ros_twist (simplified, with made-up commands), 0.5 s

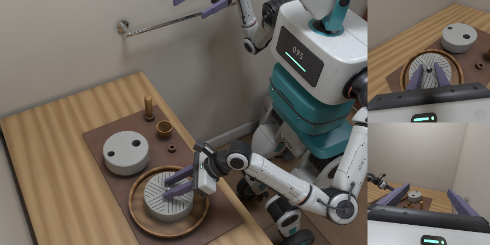R 329 -374 1197, 93 35 -7, 35 -94 -7, 128. L 621 119 935, 63 -33 -70, -47 -88 0, 37. Base. Camera 836 663 1869, -29 -61 -74, -91 41 2

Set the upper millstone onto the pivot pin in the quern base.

right_twist: {linear: {x: 0.166, y: 0.049, z: -0.054}, angular: {x: -0.02, y: 0.09, z: -0.03}}
right_gripper: {position: 0.093}
left_twist: {linear: {x: 0.013, y: -0.041, z: 0.082}, angular: {x: 0.01, y: 0.03, z: 0.19}}
left_gripper: {position: 0.034}
cmd_vel: {linear: {x: 0.000, y: 0.000}, angular: {z: 0.000}}
